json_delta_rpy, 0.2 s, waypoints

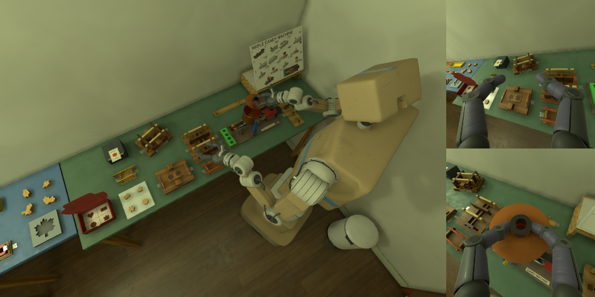R 498 -112 295, 78 18 -60, 18 -98 -7, 28, tips 0 -23 145, 0 22 146. L 481 340 363, 92 10 -37, -1 -96 -28, 51, tips 0 34 145, 0 -33 146. Base. Camera 101 634 1303, 29 -34 -89, -74 -67 1

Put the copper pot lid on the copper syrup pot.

{"right": {"position": {"x": 0.0, "y": -1.4, "z": -9.6}, "rotation": {"roll": 0.0, "pitch": 0.1, "yaw": -0.9}, "grip": 0.11, "thumb": {"thumb_x": 0.0, "thumb_y": 30.5, "thumb_z": -14.8}, "index": {"index_x": 0.0, "index_y": -44.0, "index_z": -25.9}}, "left": {"position": {"x": 0.2, "y": 0.0, "z": -0.1}, "grip": 0.41, "thumb": {"thumb_x": 0.0, "thumb_y": 0.1, "thumb_z": 0.0}, "index": {"index_x": 0.0, "index_y": -0.1, "index_z": 0.0}}, "base": {"forward": 0.0, "left": -0.1, "turn_left": 0.0}}
